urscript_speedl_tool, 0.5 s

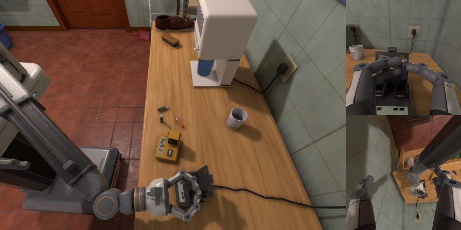R -298 301 16, 23 97 -7, 15 3 99, 126, tips 0 -75 146, 12 74 147, -12 74 147. L 84 488 68, 99 1 11, 11 1 -99, 8, tips 0 14 129, 12 -11 130, -12 -11 130. Camera 589, 2 83 56, 100 -2 0

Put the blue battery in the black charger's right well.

speedl(in_tool([0.000, 0.000, 0.000, 0.00, 0.00, 0.00]), a=5) # right
rq_move(0) # right
set_thumb([0.000, 0.000, 0.000]) # right
set_index([0.000, 0.000, 0.000]) # right
set_middle([0.000, 0.000, 0.000]) # right
speedl(in_tool([-0.024, 0.003, 0.001, 0.00, 0.00, 0.00]), a=5) # left
rq_move(255) # left
set_thumb([0.000, 0.000, 0.000]) # left
set_index([0.000, 0.000, 0.000]) # left
set_middle([0.000, 0.000, 0.000]) # left
